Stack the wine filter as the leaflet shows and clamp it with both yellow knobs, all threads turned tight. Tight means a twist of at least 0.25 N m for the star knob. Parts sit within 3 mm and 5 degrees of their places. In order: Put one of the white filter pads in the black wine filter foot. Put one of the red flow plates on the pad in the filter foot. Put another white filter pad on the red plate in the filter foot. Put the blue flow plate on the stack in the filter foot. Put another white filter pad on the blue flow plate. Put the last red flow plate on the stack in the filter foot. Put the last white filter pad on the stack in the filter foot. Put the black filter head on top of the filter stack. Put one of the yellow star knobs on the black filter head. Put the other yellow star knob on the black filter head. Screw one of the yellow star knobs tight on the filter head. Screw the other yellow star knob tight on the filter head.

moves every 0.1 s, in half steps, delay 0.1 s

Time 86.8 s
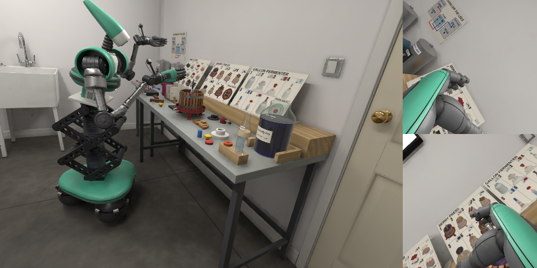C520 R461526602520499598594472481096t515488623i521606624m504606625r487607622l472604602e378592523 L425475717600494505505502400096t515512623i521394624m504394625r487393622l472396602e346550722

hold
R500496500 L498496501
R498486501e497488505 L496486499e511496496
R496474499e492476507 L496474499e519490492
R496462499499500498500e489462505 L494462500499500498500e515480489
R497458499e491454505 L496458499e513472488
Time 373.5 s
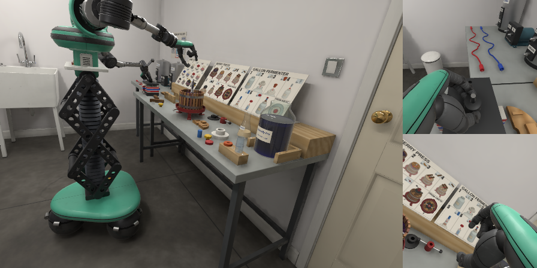C520 R487506549544587524576450541032t515514624i515579625m506544574r490540566l478539559e427470444 L386565759542580542567504426026t515473624i523432625m506432624r490457556l478458551e334520650

L499498496e496500499
L501498497e500502500
L504498499
L503498501
L501498502
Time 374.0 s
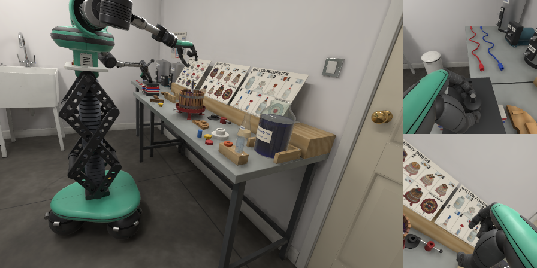C520 R487506549544587524576450541032t515514624i515579625m506544574r490540566l478539559e427470444 L387566759542580542567504426026t515473624i523432625m506432624r490457556l478458551e334520650

L499498503t502465485
L498500501
L497502499
L499502496
L499500498
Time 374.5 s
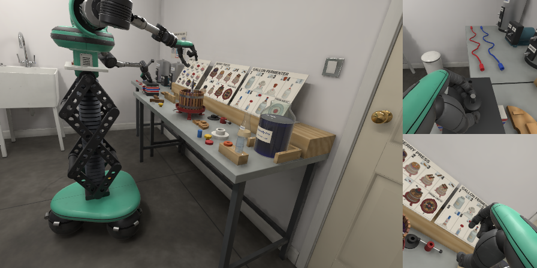C520 R487506549544587524576450541032t515514624i515579625m506544574r490540566l478539559e427470444 L386566759542580542567504426026t514473624i523433625m506432624r490457556l478458551e334520650

hold
hold
L499500498t503468487i498518494m501514495
L499506498499500498500t502474491i498515495m501511496
L497512499497500497500t501479493i498513496m501508497
L498514501496500495500t500482495i498511497m500507498
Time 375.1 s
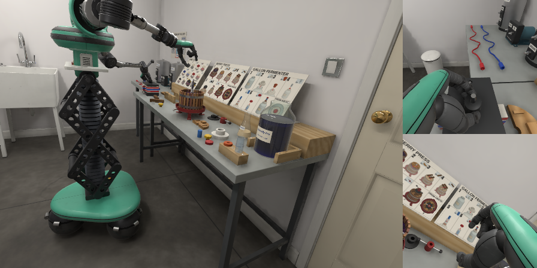C520 R487506549544587524576450541032t515514624i515579625m506544574r490540566l478539559e427470444 L386567759543580542567502426026t515474624i523432625m507432624r490457556l478458551e334520650

L497514499t499484495i498510497m500505498
L499516498t499485496i499509498m500505499
Lt500486496i499508498m500504499
Lt500487497
hold
Lt499488497i499507498m500503499
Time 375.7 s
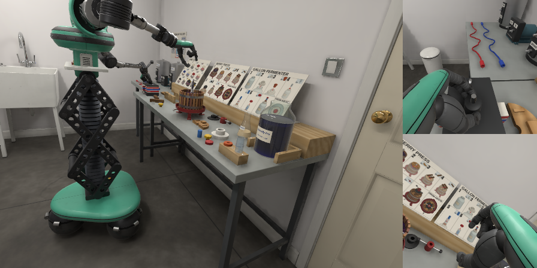C520 R487506549544587524576450541032t515514624i515579625m506544574r490540566l478539559e427470444 L386569758544580541567501426029t515476624i524432626m507431624r490457556l478458551e335520650

L500504500t499491498i499505499
Lt500497500i500502500m500501500
Lt500501500i500499500m500499500
Lt500501500i500499500
L500502500t500502500i500498500m500498500
L497486497t500502500i500498500m500497501
L494466494t500506500i500494500m500493501r500501501l500501501
L491440492t500510500i500489500m500488501r500500503
L488428489t500512500i500488500m500488500r500502506l501502505
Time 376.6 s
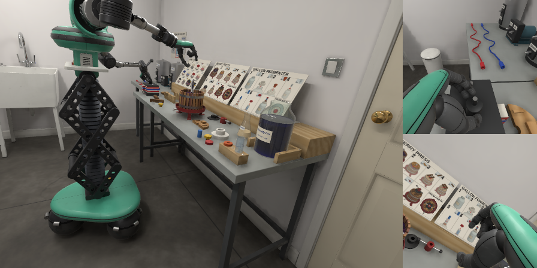C520 R487506549544587524576450541032t515514624i515579625m506544574r490540566l478539559e427470444 L385563757544580541567501426043t515482624i524424626m507423625r490458557l478459551e332521649

L489434491r500501503l501501503
L492454494m499497500r500503504l501501506
L497476497r500502504
Ll501501504
Ll500500502
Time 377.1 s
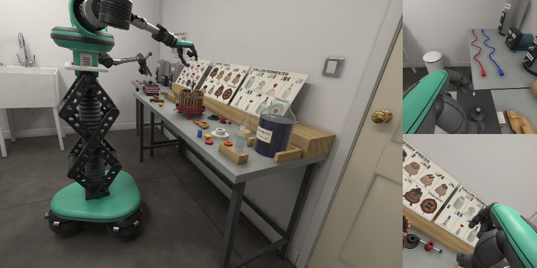C520 R487506549544587524576450541032t515514624i515579625m506544574r490540566l478539559e427470444 L383553756544580541567501426060t515491624i524416626m506416625r490461565l479461559e328521649

Lr500499501l500500501
L500498500r500499501
Rt500497501i501504501m500500504
Rt500489502i503513502m499504523
Rt500481501i505518501m498528544
Rt500479498i506520498m498552543
Rt500485497i506513497m500554525
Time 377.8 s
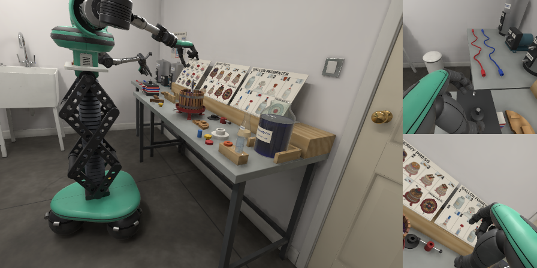C520 R487506549544587524576450541063t515499626i519596627m504558611r490540566l478539559e427470444 L383552756544580541567501426060t515491624i524416626m506416625r490460566l478461560e328521649

Rm503536506
Rm502516500
hold
hold
hold
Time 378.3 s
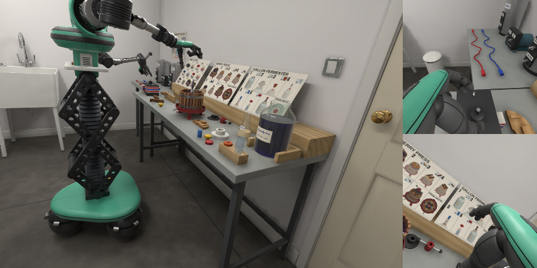C520 R487506549544587524576450541096t515488623i524606624m506606625r490540566l478539559e427470444 L383552756544580541567501426060t515491624i524416626m506416625r490460566l478461560e328521649

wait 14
R500488500t500505501i500497501m500499500 L502496493t500499500i500501500m500501500e492498500
R500472500t500511501i500489501m500493500 L504494484t500496500i500502500m500502500
R499452498500498500500t500516501i500484501m500488500 L506492477501502502500t500499500i500500499m501500500
R499434498498496501500t500513500i500487500m500488500 L508494470499504503500i500499500m501500500
R499416498496494501500t500511500i500489500m500488500 L509494462499506504500i500499500m500499500
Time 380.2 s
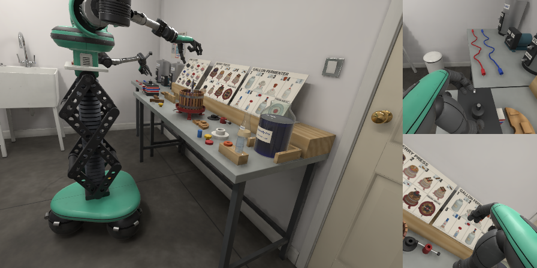C520 R487497549543587524576450543074t515504624i523590625m506595625r490540566l478539559e426468444 L385551751544580540566501425058t515489624i524417625m507416625r490460566l478461560e326522647

R501400497496492501500i500494500m500488500 L513494454497506505500m499500500
R501388497495488504500t500507500i500497500m500498500 L516498445498508507500
R503384495493484504500t501515499i500494500m500496499r500500498l501500498 L518500438499512509500
R505386488491480505500t500501500i500499500m500499500r500500501l501500500 L519506433497516509500e473512481
R507392483491478505500t500496500m500496500r500500501 L522510430495518512500e474510483
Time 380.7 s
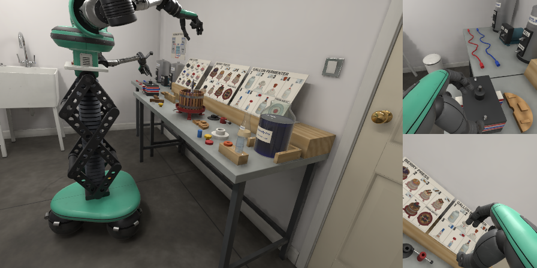C520 R487467548538589524571455554051t515518624i523581625m506585625r490540565l479539558e430469447 L389551736542584535559504419058t515490624i524416625m506416625r490460566l478461560e321526642

R507414475489476505500 L522514428495518512500e478508482
R508444464489474505500 L522516428495518512500
R512482452489476505500 L521518426496520514500
R515516445489476505500 L521518426496520514500
R514552443489476505500 L521520426494520514500
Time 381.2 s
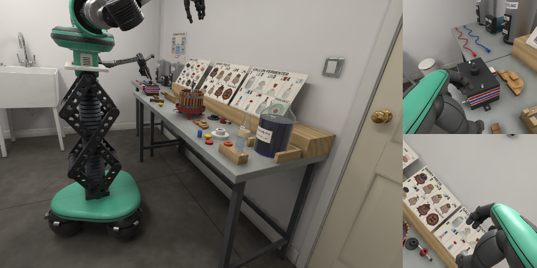C520 R489456537527593523559465573057t515511624i523583625m506583625r490540566l479539559e430467447 L394556716536590525544508410058t515490624i524416625m506416625r490460566l478461560e316529636

R515580445489476505500e410422444 L522522428494520514500e487502491
R514596450491476505500e426438462 L520524429496520514500
R512604452491478505500 L521526431496520514500
R513608454491478505500 L522526430494520514500
R512610457489476505500 L524524430494520514500
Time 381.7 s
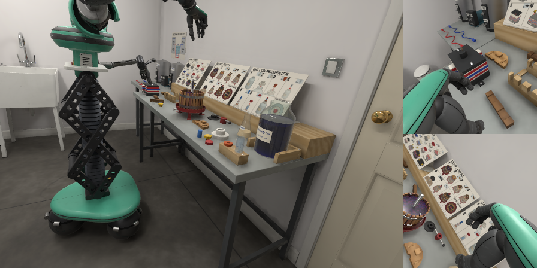C520 R493481523519596519543474587058t515511624i523583625m506583625r490540566l479539559e414454438 L399562696528595515525508404058t515490624i524416625m506416625r490460566l478461560e313530633

R512610459489476505500 L524524428496520514500
R511610461489476505500 L522526428496520514500
R510612464489476505500 L521528431496520514500e503502495
R508612466489476505500 L521528431496520514500e506502498
R509610468489478505500 L521526431494520514500
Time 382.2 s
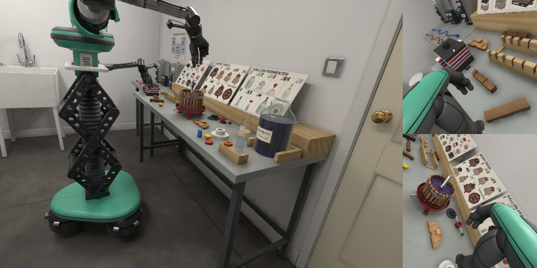C520 R495511512510599513524485596058t515511624i523583625m506583625r490540566l479539559e418459439 L405569676517598508506507400058t515490624i524416625m506416625r490460566l478461560e314531631

R508612470489478505500 L522528430494520514500
R508612472491476505500 L523526432496520514500
R507614475491476505500 L520526437496518514500
R506610479489478504500 L516522445495516512500
R505604482489480504500 L514520452497514509500
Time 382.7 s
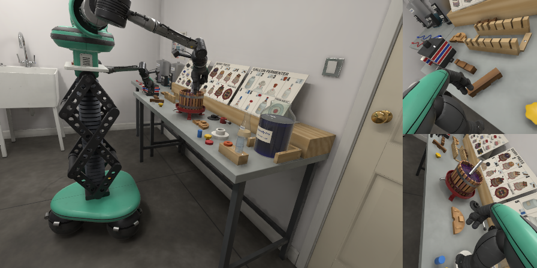C520 R497542505503600506503494600058t515511624i523583625m506583625r490540566l479539559e427471445 L409576659505600502488503401058t515490624i524416625m506416625r490460566l478461560e318534628

R504588486492482502500 L511516461498512507500
R503570491494486502500 L509514468497508505500
R500550494494490502500 L507510475497506505500
R499534496496494501500 L506508479499506503500
R500516500 L503504491499504503500
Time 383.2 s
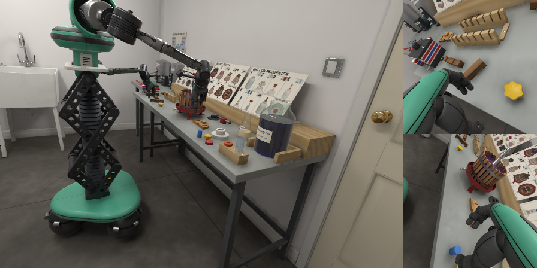C520 R497560502500600501491499600058t515511624i523583625m506583625r490540566l479539559e432481451 L412580650500600500480500402058t515490624i524416625m506416625r490460566l478461560e321535626

R500504500
hold
hold
B503498500
B511494500
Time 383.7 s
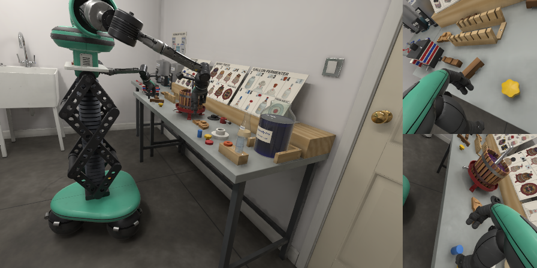C520 R498560502500600501491500600058t515511624i523583625m506583625r490540566l479539559e433481451 L412580650500600500479500402058t515490624i524416625m506416625r490460566l478461560e322535625

L502500499 B520488499
B527484499
B530482499
B528484499
B519488499
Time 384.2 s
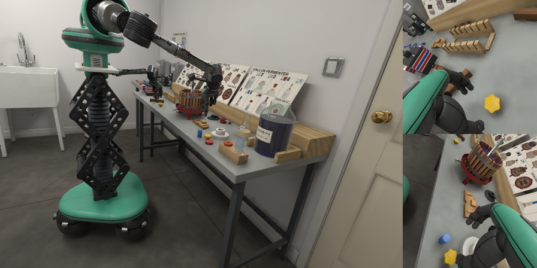C520 R516561501499600501492499600058t515511624i523583625m506583625r490540566l479539559e448481450 L431580649499600500479500402058t515490624i524416625m506416625r490460566l478461560e337535625

B508495499
hold
hold
hold
R506504500
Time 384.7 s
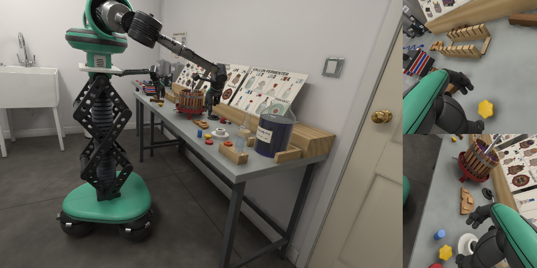C520 R515560501500600501492500600058t515511624i523583625m506583625r490540566l479539559e450481450 L430580649500600500479500402058t515490624i524416625m506416625r490460566l478461560e340535625

hold
hold
hold
hold
hold
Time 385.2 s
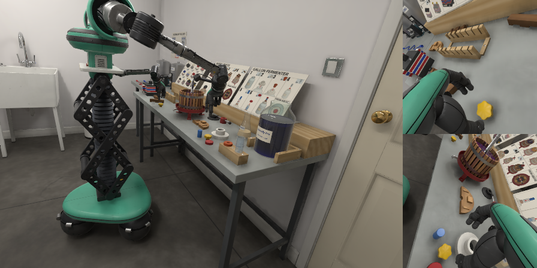C520 R516560500500600501492499600058t515511624i523583625m506583625r490540566l479539559e450481450 L431580649500600500479500402058t515490624i524416625m506416625r490460566l478461560e340535625

R502514499
R502528499
R501544502
R499554503
R499560503 L501500502
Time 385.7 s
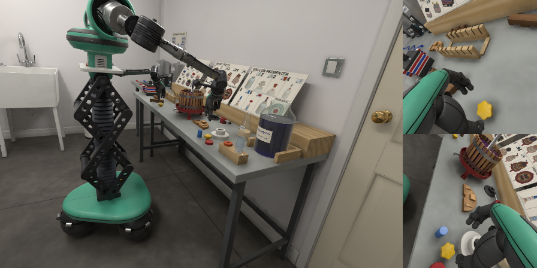C520 R516569501500600501492499600058t515511624i523583625m506583625r490540566l479539559e451486453 L431580649499600500479500402058t515490624i524416625m506416625r490460566l478461560e340535625

R501558502
R501548502
R501534502
R500518500
hold
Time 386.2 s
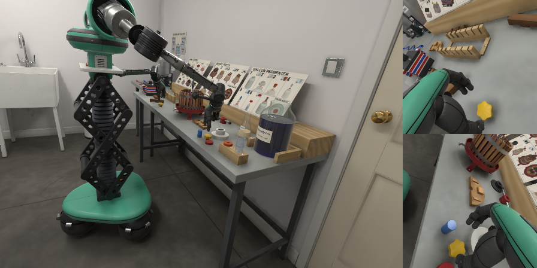C520 R516580501500600501492499600058t515511624i523583625m506583625r490540566l479539559e453492457 L431580649499600500479500402058t515490624i524416625m506416625r490460566l478461560e340535625

hold
hold
R503504495498496501500t500503500i500499500m500499500 L499506498499500498500t500499500i500501500
R508510491498492501500t500508500i500496500m500497500r500500499l500500499 L499516496t500494500i500503500m500503500r500500499l501500499
R510518491500488500500t500503500i500499500m500499500r500501500l500499500 L499526496500502500500t500498500i500502500m500502500r500500501l501500500
R510524491500490500500t500507500i500496500m500496500r500500499l500500499 L499532496t500497500i500502500r500500501
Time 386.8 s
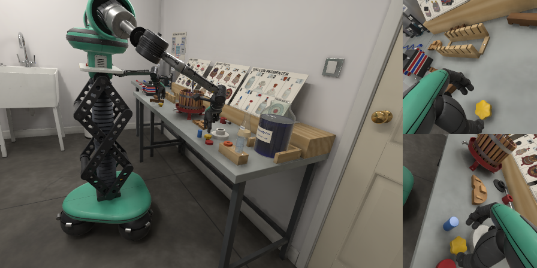C520 R517582499500600500487500599050t515516624i523581625m506581625r490540566l479539559e454495460 L431583649500600500479500402053t515486624i524418625m506418625r490460565l479461559e339535624

R505532496500494500500t500497500i501500500m500499500r500500501l500500501 L499536496t500501500m500501500
R502534499 L499536498
R500530500i500501500m500501500 L500530500
R500522500 L499522503
L498512501
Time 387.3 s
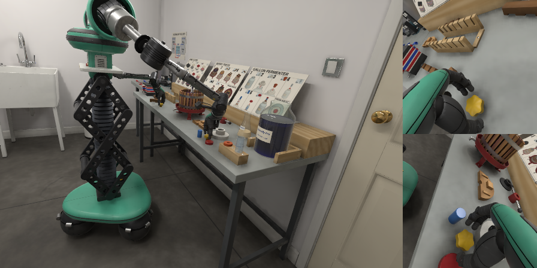C520 R518590499500600500484500599052t515513624i524580625m506580625r490540567l479539560e456500467 L431592648500600500478500402053t515487624i524419625m506419625r490460566l479461560e340536623

hold
hold
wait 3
L503498501
Rt500500501
hold
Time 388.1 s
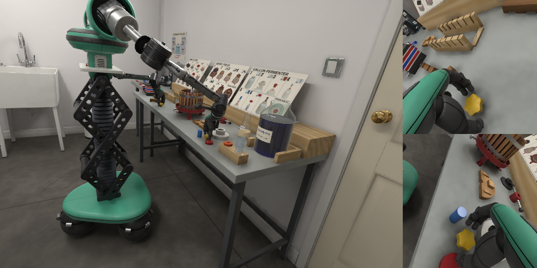C520 R518590499500600500484500599053t515513625i524580625m506580625r490540567l479539560e456500467 L431592648500600500478500402053t515487624i524419625m506419625r490460566l479461560e340536623

hold
hold
Rt500505500i500495500m500495500 Lt500495500i500505500m500505500
R499504498500498500500
R500504500500500500500i500495500m500495500 Li500505500m500505500
Rt500505499i500495500m500495500 Lt500496500i500505500m500505500
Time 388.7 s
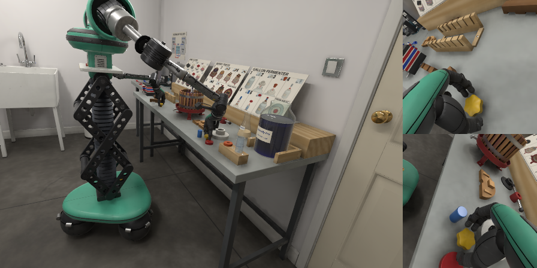C520 R518590498500600499484501599046t515515625i524576625m506576625r490540567l479539560e456500467 L431592648500600500478500402044t515483624i524424625m506424625r490460566l479461560e340536623

Ri500495500m500495500 Lt500496500i500505500m500505500
Rt500506499i500495500m500495500 Lt500496500i500505500m500505500
Ri500495500m500495500 Lt500496500i500505500m501505500
Ri500495500m500495500 Lt500496500i500505500m501505500
Rt500506500i500495500m500495500 Lt499500500i500499500m500505500
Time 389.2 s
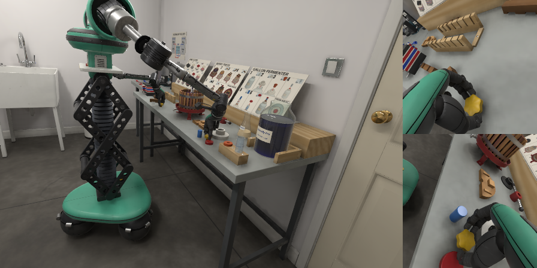C520 R518590498500600499484501599036t515517624i524568625m506568625r490540567l479539560e456500467 L431592648500600500478500402033t515479625i524431626m507431625r490460566l479461560e340536623

Ri500495500m500495500 Lt500489498i499504499m499504499r500500499l500500499
Rt500506500i500495500m500495500 Lt502478494i499509497m499508496r500500497l500500497
Rt500507499i500498499m500498499r500500499 Lt502477494i499510497m500508496
Rt501519497i499494498m500494497r500500497l500500498 Lt502480495r500500497l501500497
Rt502529493i498489496m500490495 Lt501480495i499511498m500511497r500500497
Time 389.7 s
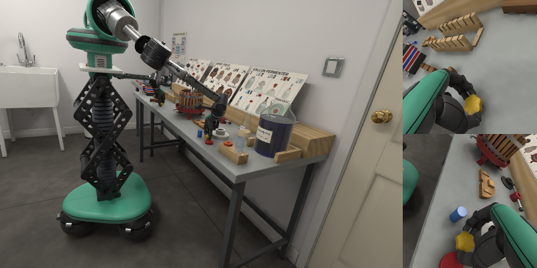C520 R518590498500600499484501599032t515517625i524564625m506564625r490540565l479539559e456500467 L431592648500600500478500402030t515476624i524431625m506432625r490460563l479461557e340536623

R499502503t503532491i498488496m500488495r500500497l501500497 Lt502479494l501499498
R499500503t503532491i498486496m499487495r500500497 L500496500t502478494i498512497m500511496r500500497l500500498
R499494503r500500497l501501498 L500492500t502477494l500500498
R499484503i497485495m499486494r500500497l500500498 L500484500m500511496r500499497l500500498
R498474501t502529492r500500497l500500498 L500474500t502476493l500499498
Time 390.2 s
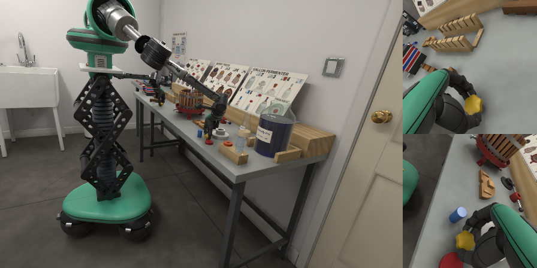C520 R518589499500600499484501599029t515520624i524564626m505564625r490540561l479540555e455499465 L431590648500600500478500402030t515477624i524432625m506432625r490460559l479460553e339536623

R499466498 L498466501t502475493i498512497m499511496r500499498
R499462498t502530491r500501497l500501498 L500462500m499512496r500499498l500499499
R500466500e501476483 L499468498t502474492l500499499
R501474502 L500476500i498513496m500512495r500499499
R500486500r499501499l500501498 L500488500
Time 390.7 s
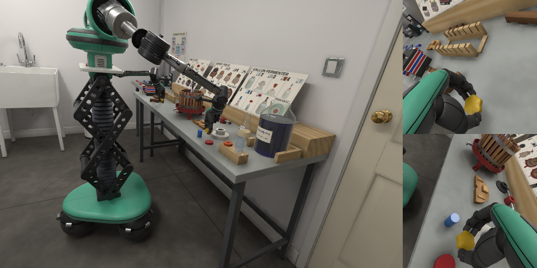C520 R518581499500600499484501599029t515520624i523564626m505564625r491541557l479541553e455494460 L431582648500600500478500402029t515476624i523432625m505432625r490458556l478459551e339535624

L500496500t502473492i498514496m500513495r499498499
Lt503472491
Rr500501499
Li499514496m500513495
hold
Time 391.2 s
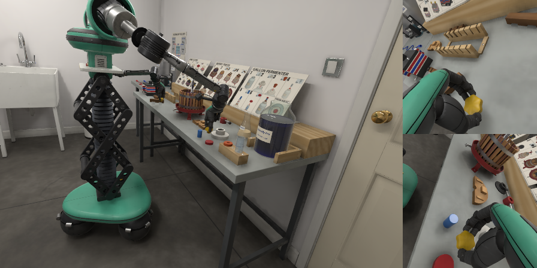C520 R518580499500600499484501599029t515520624i523564626m505564625r490542556l478541551e455494460 L431582648500600500478500402029t516476624i524432625m505432625r490457556l478458551e339535624

hold
R503500501
hold
hold
hold
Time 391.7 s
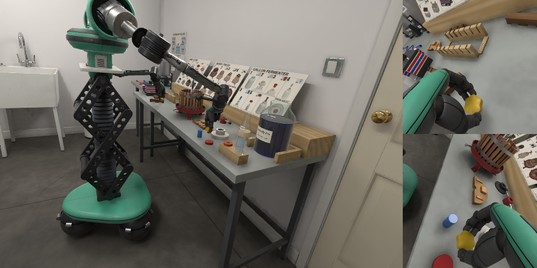C520 R518580499500600499484500599029t515520624i523564626m505564625r490542556l478541551e455494461 L431582648500600500478500402029t516476624i524432625m506432625r490457556l478458551e339535624

R497490503500498500500 L500492500500502500500e499498509
R490478509499496498500 L501484497e499496511
R485466519499490496500 L505480494500504500500
R478456530499482496500 L506478494500506500500
R471448540498472492500 L508472491500508500500
